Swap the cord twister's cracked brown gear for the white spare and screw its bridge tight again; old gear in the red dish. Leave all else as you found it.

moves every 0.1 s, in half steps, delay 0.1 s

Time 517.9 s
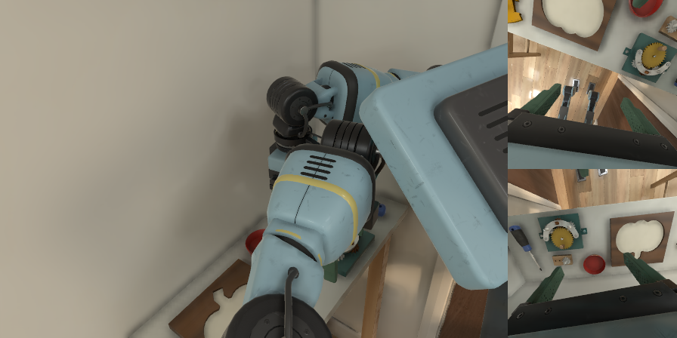C534 R511628401500600499445500416110e583586423 L528630365500600500554500584110e497587296

hold
R500494500 L500494500e498506504
R502482499e493508504 L500482500e496508508
R502468499e492506506 L502470499e497502509
R500456500e491494501 L500456500501500502500e499492510
R500444500501500502500e492480496 L500446500e503482508
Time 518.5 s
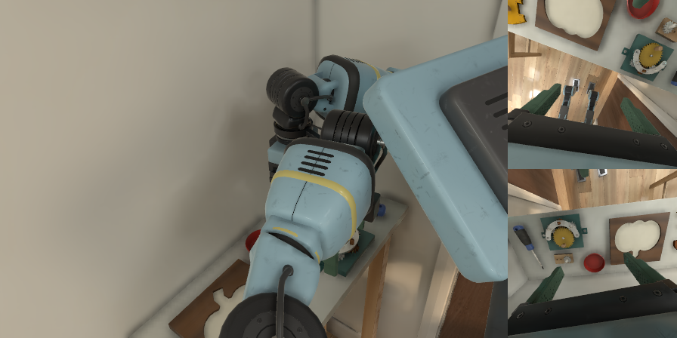C534 R511622401500600499445499416110e582587423 L528624365500600500554500584110e496587297

R500450500e495476496 L502452499e504478507
R500458500e497474495 L500456500e503474505
R500458500e496470493 L500456500e505470504
R500458500e497470492 L500458500e504470502
R500462500e498472494 L500462500e504472502
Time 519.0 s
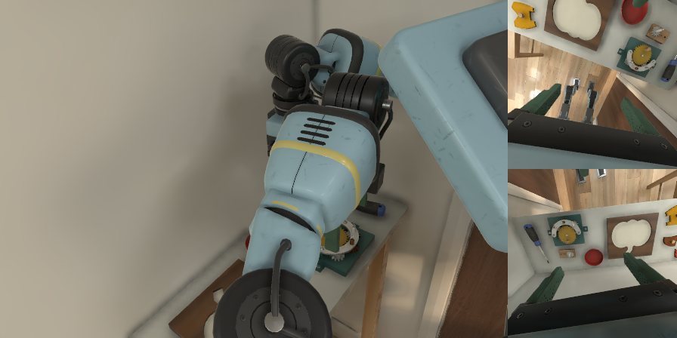C534 R511609401500600500445500416110e581580422 L528611365499600501554500584110e497581299

R499460498e498470494 L500460500e506472501
R500462500e497470492 L500462500e506472501
R500468500e498476494 L500468500e504478502
R498476501e498480497 L498476501e504480502
R498488501499500498500e498488497 L499488503499500498500e501490502
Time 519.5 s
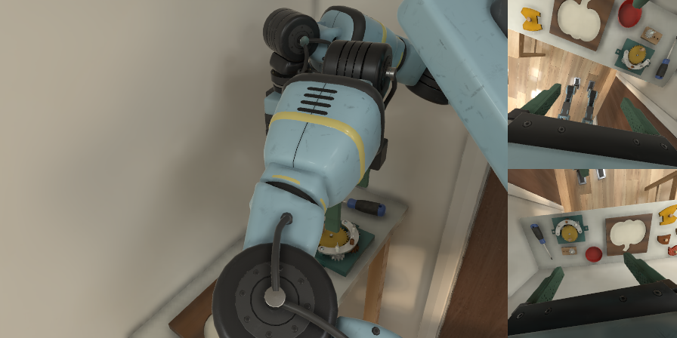C534 R511599401500600500445500416110e580572420 L528601365499600501554500584110e499574299

R498502501 Le501504504
L500504500
hold
hold
hold
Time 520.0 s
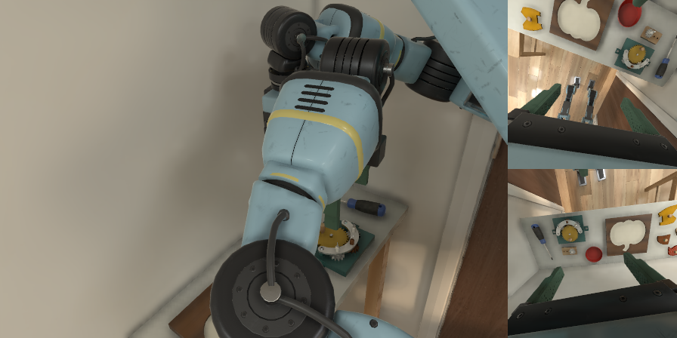C534 R511599402501600499445500416110e580571420 L528601365500600500554500584110e499573300

Re499498498 L494512494502496499500e492492484
R500500500500504500500 L484528487503492498494e483488468
R500500500500520500500e506488501 L476544478504486499500e477490451
R499496498500538500500e513470498 L470556472506482498494e468506444
R502500499500564500500e517454496 L465570468508480497500e462532443
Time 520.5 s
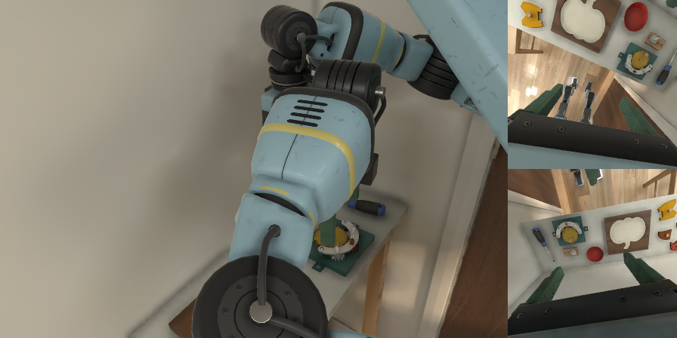C534 R511599401500600499437500422110e580570420 L524608362500600503547498588099e496571293

R502498499500582500497e519450492 L461576466508480497495e467546440
R509490489500590500500 L461576466508478497500e469546439
R518480473498592501495 L463574469507478496495
R532470457498592501500e528454496 L465566480508478497500
R545464444498592501494e535442491 L469562489506478498495
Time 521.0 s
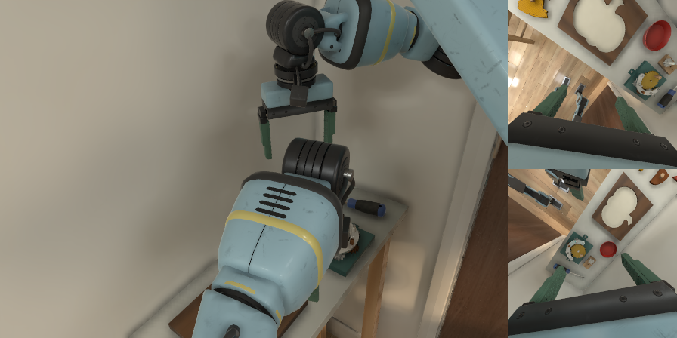C534 R514596397500600499401500490102e585559419 L514628353502599510528490595088e487582277

R552456434498592501500e537444490 L474550505508478497500
R552454430498592501493e534448487 L480542520508476497495
R550456431497594499500e531450482 L484532537508476497500
R548460428496594501494e529448476 L490524550508476497494
R541472425496592501500e525450469 L495514565508476497500
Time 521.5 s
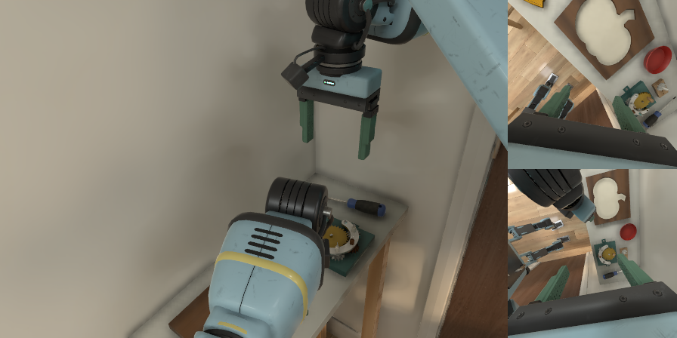C534 R527584379499600498428500570083e594544415 L508640358502598517506483598073e486591274

R533486423496592501491e519452463 L500506579508476497494
R522504418494592499500e509458456 L502502590509476499500
R512516420494586499500e499466455 L504498589511476498500
R505516449497554499500e486496483 L503498555506486498500
Re477526515
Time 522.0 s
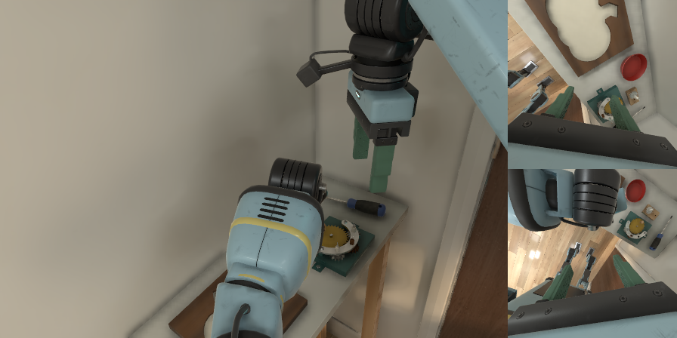C534 R534583358497600497501503600074e598532405 L508642380500597525484476596066e491593290

Re472542530
Re471544529
R500500500e471546524
Re468550521
Re468550517 L500498500
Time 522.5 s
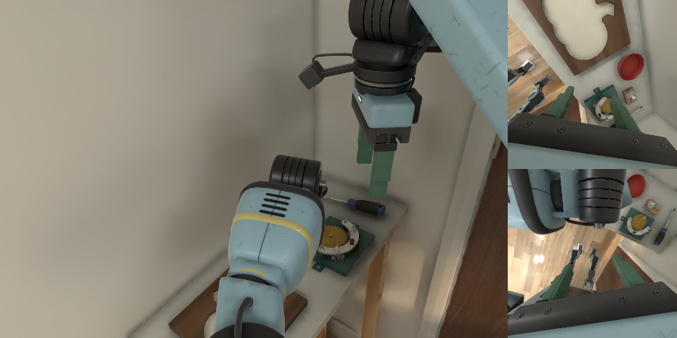C534 R534584357497600497504504600074e591542410 L508642380499597525484475596066e492593292

R499504491498512501493e471538507 L501498512502496499496
R498516461497546499500e477510487 L502498539504488499500
R500526438496572498495 L504498560506484498494
R502524446497568499500 L504498553504486499500
R501516466497548499500 L502498535502490499500
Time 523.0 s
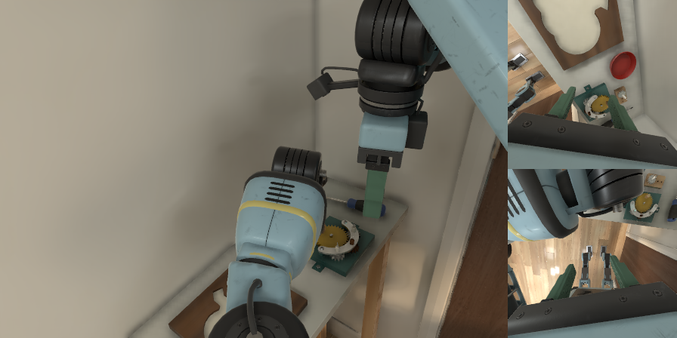C534 R534588348497600496540505592064e584548409 L508641389498596528476473593060e495593297

R499508484497524499500 L500498519502496499500
hold
hold
hold
hold
Re495508503
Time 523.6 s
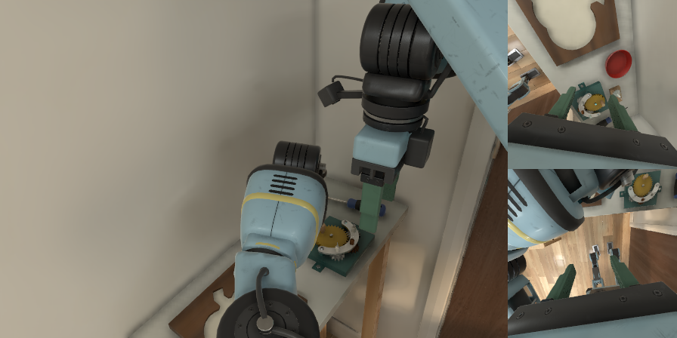C534 R534589345496600496554506584064e583546407 L508641393498596528473472592060e497593301

R502502499500498500500e484524505
R500506500e472544509
R497506499e467554508
R497504502e472546504
R498504501499502498500e481534503
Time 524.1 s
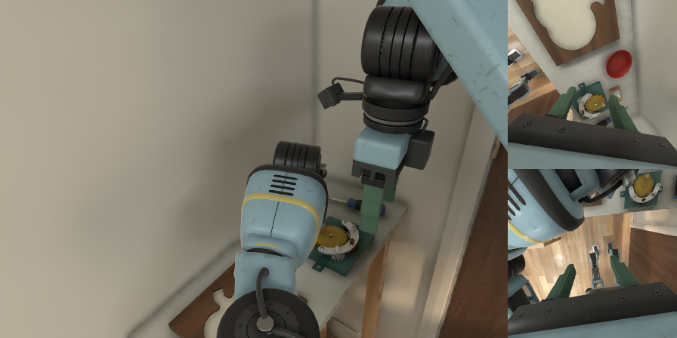C534 R533590345496600495553506584064e578554408 L508641393498596528473472592060e497593301

Re491516501
R500500500500500500500
hold
hold
hold
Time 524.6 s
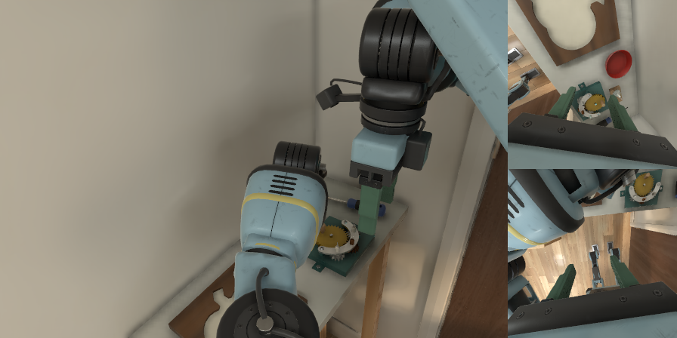C534 R533590346496600495554506584064e576558409 L508641393498596528473472592060e497593301

B501502495
B502506486
B504510475
B506514464
B508517454
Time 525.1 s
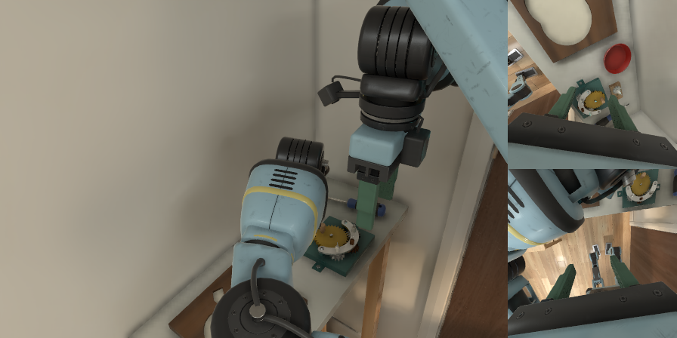C534 R533590348496600495558506581064e578558409 L511641396499596529478472593060e495593305

B509521446
B510524439
B511526432
B513528427
B514529423
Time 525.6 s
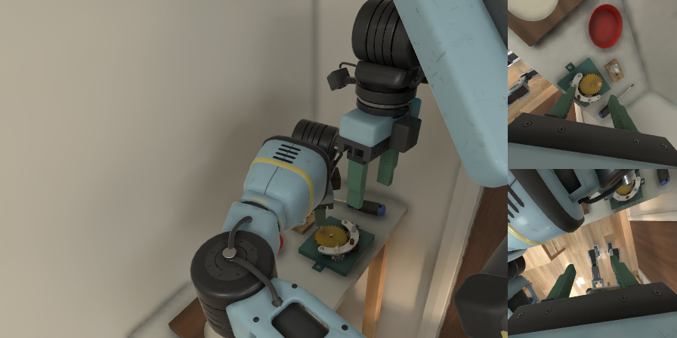C534 R534590358495600496575506566064e591558408 L523641410506596528499472596060e488593323

B514530421
B514530421
R500500500 B513529423
B513528426
B512526430
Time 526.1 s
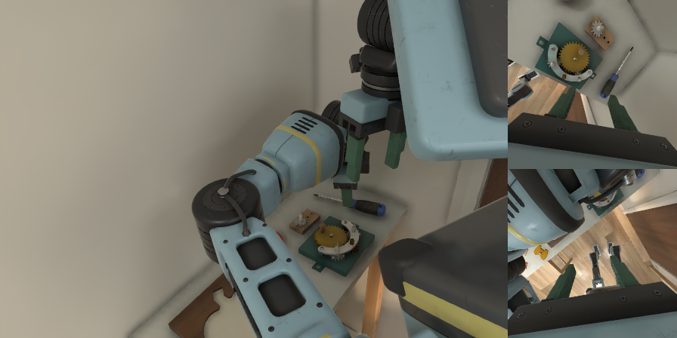C534 R538590370494600498590506544064e608558401 L542641423513596525525472593060e484593351

B511524436
B510522443
B508519451
B506515460
B504511471
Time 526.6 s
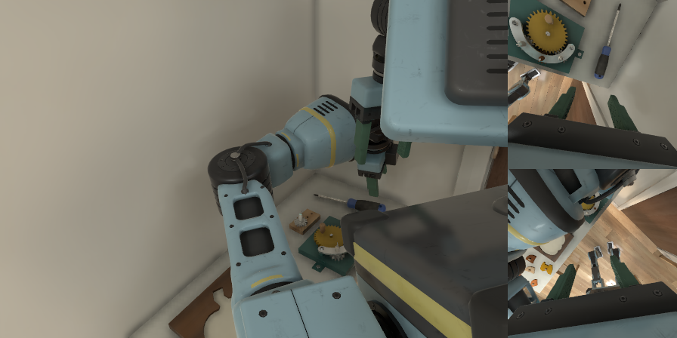C534 R545590379494600499598506520064e619558393 L561641430519596521547472584060e488593373

B503507481
hold
hold
hold
hold
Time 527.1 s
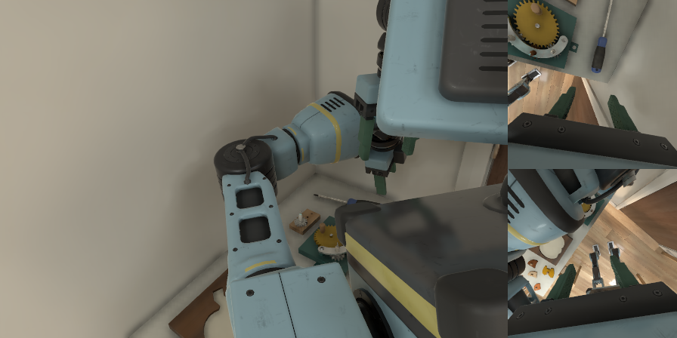C534 R547590381494600499599506516064e622558391 L565641431520596521551472582060e489593379

R500500500
hold
hold
hold
L496512512500500500497
L492528524500498500494
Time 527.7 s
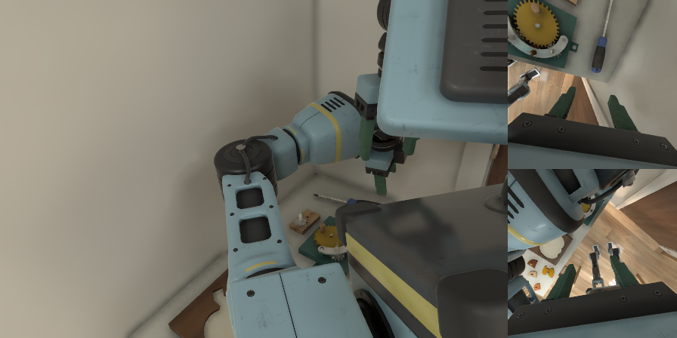C534 R547590381494600499599506516064e622558391 L565641431520596521551472581060e489593379

L486548540
L483560550500498500497
L481562555500498500500
L484558552500498500500
L486546540
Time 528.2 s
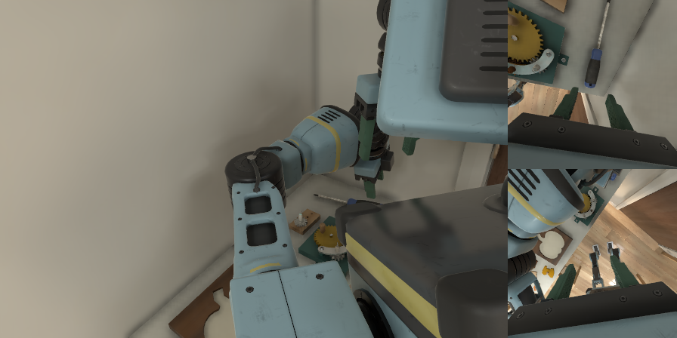C534 R547590381494600499599506516064e622558391 L562652440519596520550473582051e494600379

L490532528
L494516513
hold
hold
L498512501500498500500
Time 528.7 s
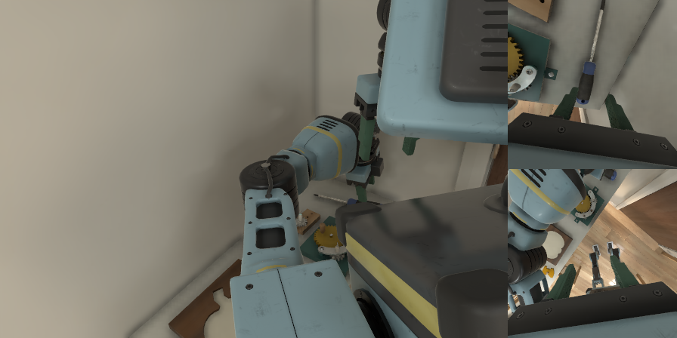C534 R547590381494600499599506516064e622558391 L559661448519596520549473583051e498604379

L498526501
L498538501
L498540501
L499538503
L500532500
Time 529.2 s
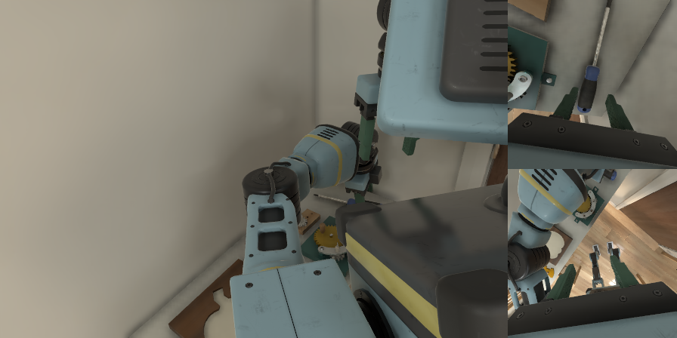C534 R547590381494600499599506516064e622558391 L559668448519596520548473583051e499607378

L502530499
L500524500
L500514500
hold
L498506501500498500500
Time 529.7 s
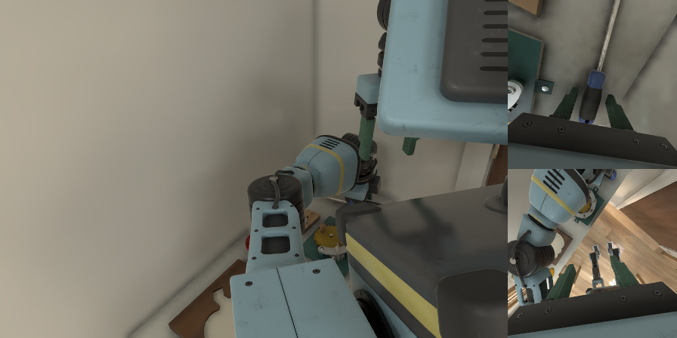C534 R547590381494600499599506516064e622558391 L559675448519596520548473583051e501611378

L498506501500498500460
L498504501500500500460
L500504500500500500460
L501502502502500499463
hold
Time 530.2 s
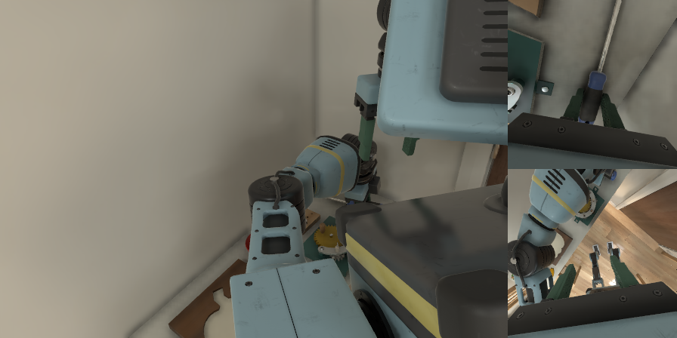C534 R547590381494600499599506516064e622558391 L559675448519596520548473583032e501611378

hold
hold
hold
R498500504 L500484500
R495498511e501488494 L500462500
R493498514e502482492 L500434500
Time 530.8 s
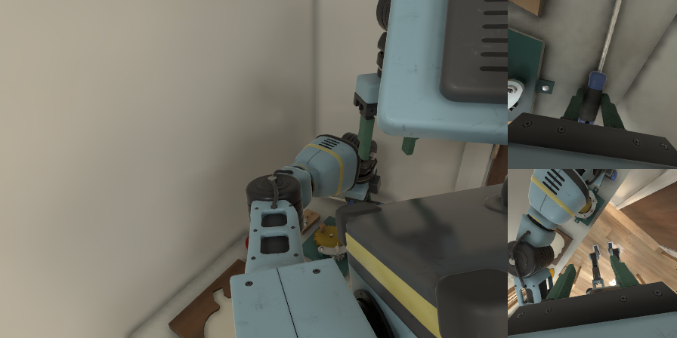C534 R546590381494600499599506516064e622558391 L559673448519596521548472583032e500611378

R491496518499502503500e503486493 L499416498
R489496524 L497408492497498495500
R487494528499502503500 L496412483495496489500
R484496530499504503500 L491420468490494478500
R484496530499504503500 L484426453487492466500
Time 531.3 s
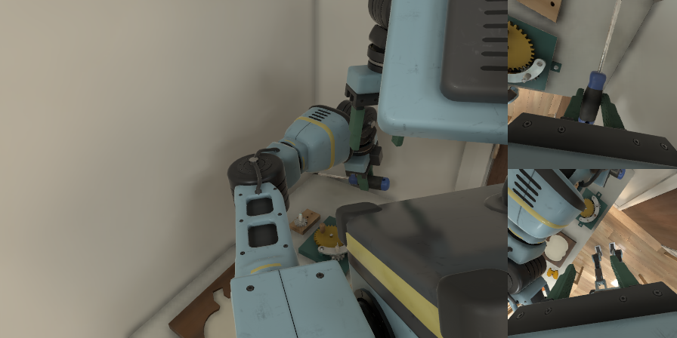C534 R544589388492600499599508514064e621556389 L558651446524595519545471585032e494600379

R486500526 L477436436482490454500
R488502522501502502500 L475442423479488447500
R491506515 L475442418477486443500
R493510512 L472442418476486442500
R494514506 L472442418476486439500
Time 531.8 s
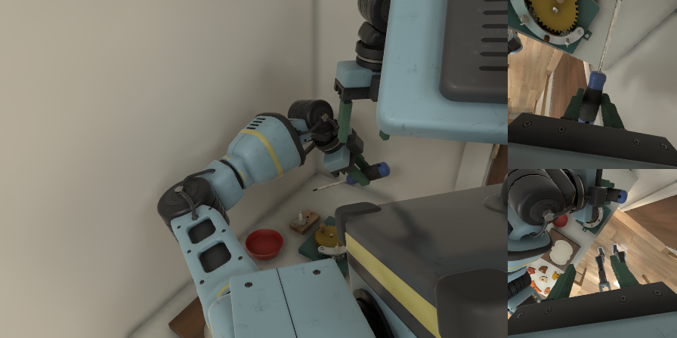C534 R540590394491600499599509512064e619557390 L552633427563577510521472594032e466605371

R495516503498500501500 L470440419476486439500
R497520502 L469438420476486439500
R498522501 L468440423476486442500
R499522498 L469442427478486445500
R499518498 L471446435480488448500e448536414
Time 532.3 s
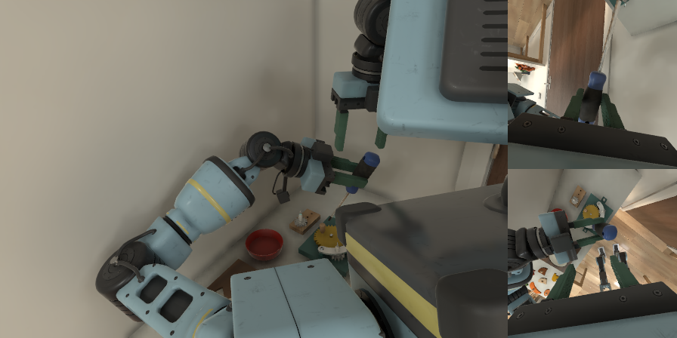C534 R539595394490600498599510512064e619560391 L544617405593535509495488599032e444620349

R498514501 L477460451485490459500e465528432
R498510501 L483474468490494473500
R500506500 L493488486495498484500
L498496497
hold
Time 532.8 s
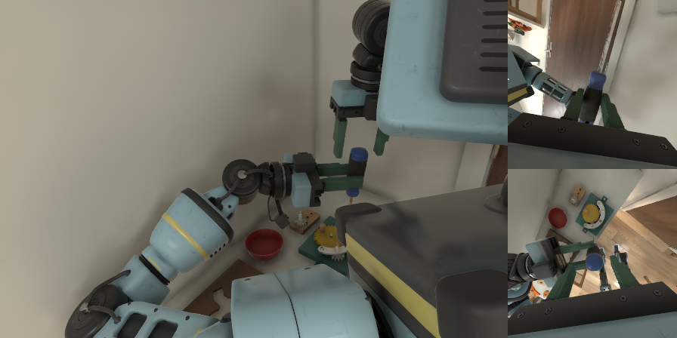C534 R539598394490600498599510512064e619561392 L539609395599511513487500599032e436627334

hold
R501518502500492500492
R502534503502486499488
R501542504502488499500
R498542504501492502500
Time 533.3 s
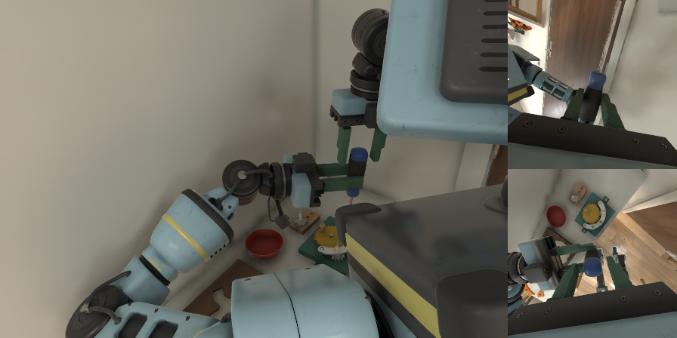C534 R539602395491600499598509518052e619564393 L539609395599510512488500599032e436627334

R497540499
R497532499500498500500
R497518499
hold
hold
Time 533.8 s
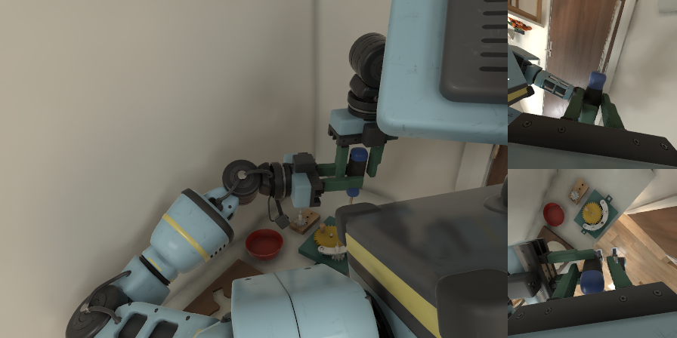C534 R539610395490600498597510521052e619568394 L539609395599510512488500599032e436627334

R502500499500500500460
R500500500500500500460
R500500500500500500460
R500500500500500500464
hold
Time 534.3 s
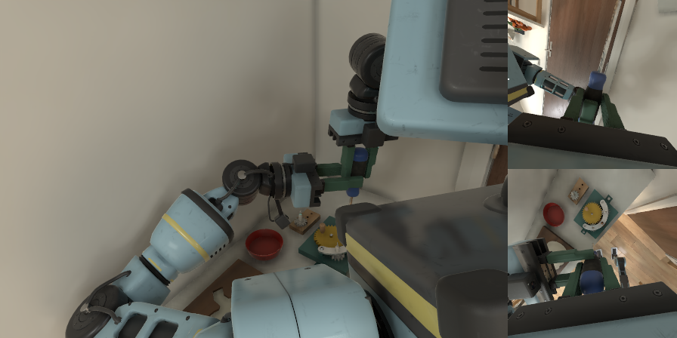C534 R539611395490600498597510521029e619569394 L539609395599510512487500599032e436627334

hold
hold
hold
L500500500500500500524
hold
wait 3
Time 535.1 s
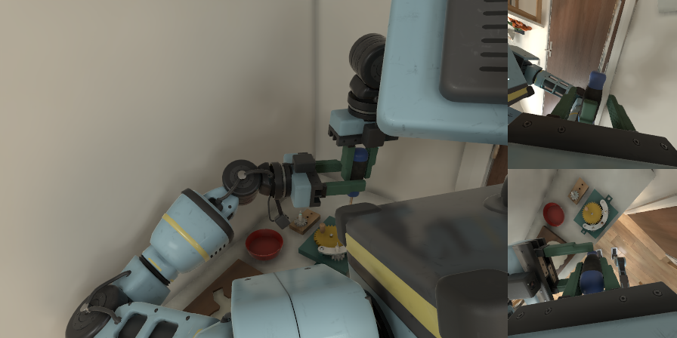C534 R539611395490600498597510521029e619569394 L539609395599510512487500599056e436627334

hold
L490498499
L472496497
L447496492
L426496489499500503500
R497502502 L417504487501502512497
R493508507 L421520485503504522500
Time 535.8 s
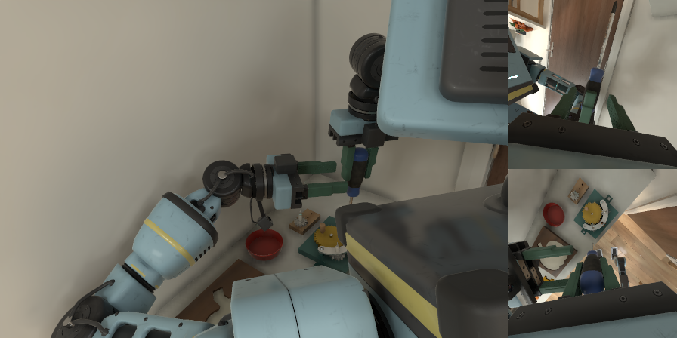C534 R539611395490600498597510521029e620569394 L529608394599511513487500599056e431625327

R489514512501504497500 L433538482505508537497
R484520515499512496500 L443554480507510551500
R477524520499524496500 L449566481508510562496
R472530523498534494500 L449572481508512567500
R470534527500538493500 L448570479509512568495
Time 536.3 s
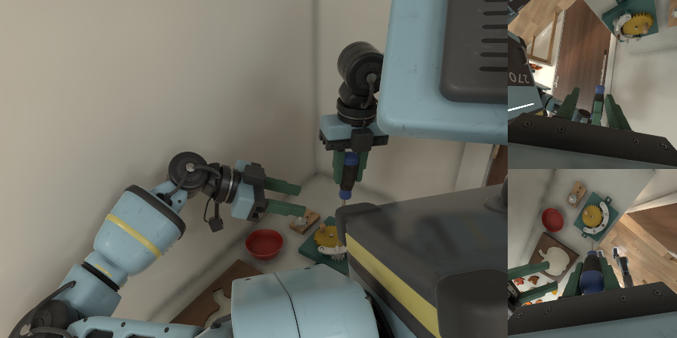C534 R535615398493600499599507512029e615570394 L511620389588547508496492600046e425615320

R468536528501538494500 L446570480509512568500
R470534527501540494500 L446570480509512568496
R475532524499540496500 L446568480508512569500e500482514
R481528518501540497500 L445564481508512567496
R488524510502540499500 L443560483508512567500
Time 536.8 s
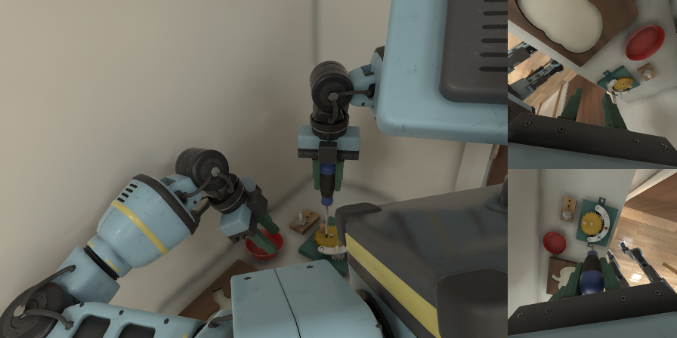C534 R527625405499600499597501475029e603573393 L496639383544590506514487598037e424609323

R495522503502534499500 L451552484507510558500
R498518501500526500500 L463536488505508544500
R500512500500516500500 L478522493503504527500
L492510498502502511500
R500500500500502500500 L497502499
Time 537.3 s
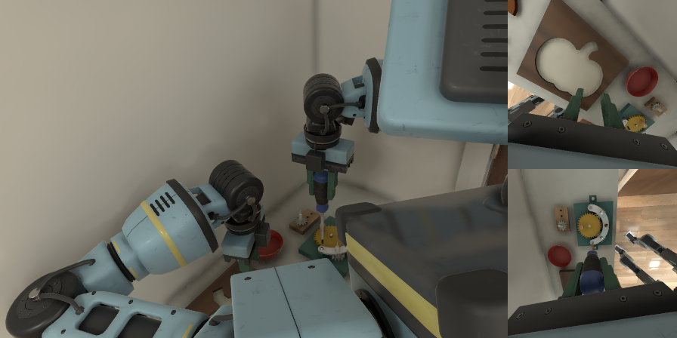C534 R525630407500600500587500450029e601575392 L485650380501600509527491596033e426609327

hold
hold
R499510498
R498518497
R498520497
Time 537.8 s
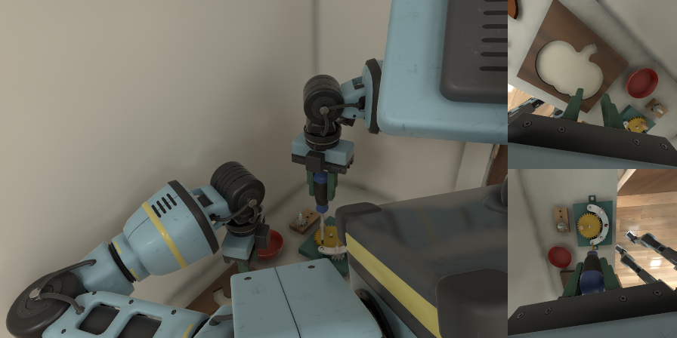C534 R525631407500600500586500448029e600576392 L484651380499600510528491596033e426609327

R500516500500492500500
R500510500500452500500
R502506499499406498500
R502506499499386498500
R502506499499382498500
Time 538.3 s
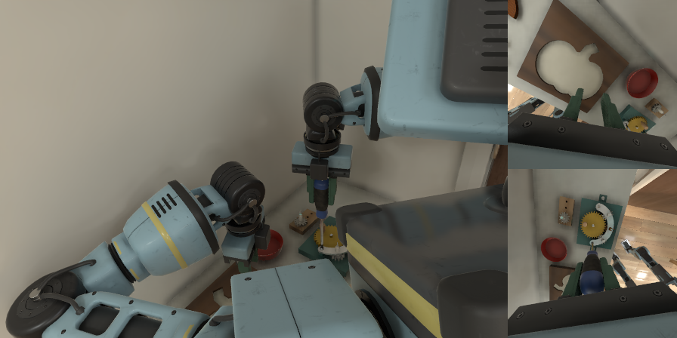C534 R525634406500600500598500481029e600578393 L484651380499600510528491596033e426609327

R502506499499380498500
R503506501499380498500
R503506501497380499500
R503506501497380499500
R503506501499382498500
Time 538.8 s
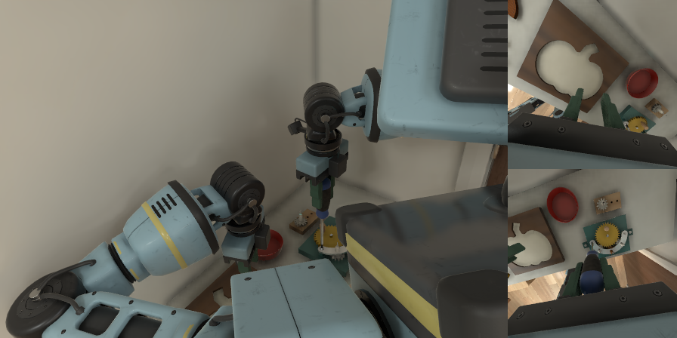C534 R526634406500600500560499580029e601581393 L484651380499600510528491596033e426609327

R503506501499382498500
R501506502499380498500
R501506502499380498500
R501506502499382498500
R501506502499386498500
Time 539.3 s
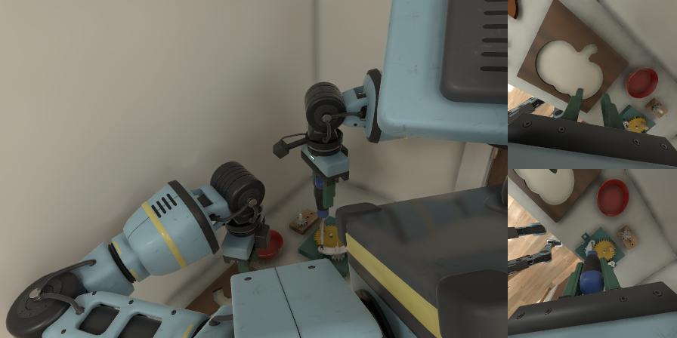C534 R526634407500600501456499590029e601583394 L484651380499600510528491596033e426609327

R498506501499386498500
R498506501499386498500
R498506501499386498500
R498506501499386498500
R498506501499384498500
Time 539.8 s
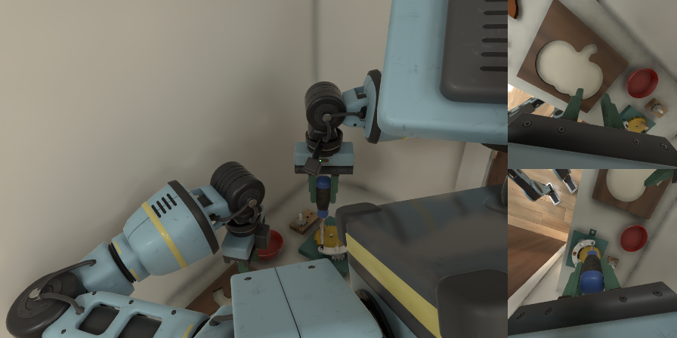C534 R526634407500600501400500505029e601584394 L484651380499600510528491596033e426609327

R498506501499382498500
R497506499499382498500
R497506499499384498500
R499506498499416498500
R500506500499462498500
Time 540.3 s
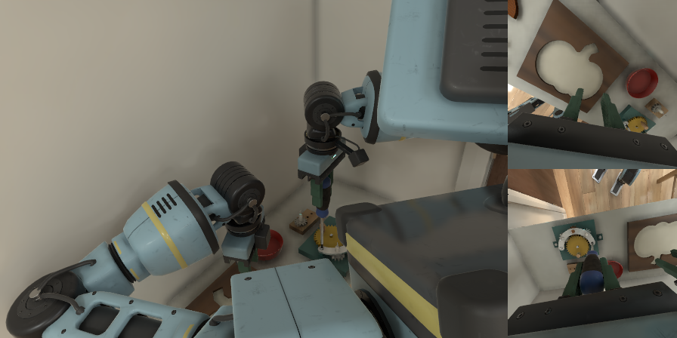C534 R525634407500600500449500414029e600586394 L484651380499600510528491596033e426609327

hold
hold
R502496499500500500500
R502490499500508500500
R502488499500550500500
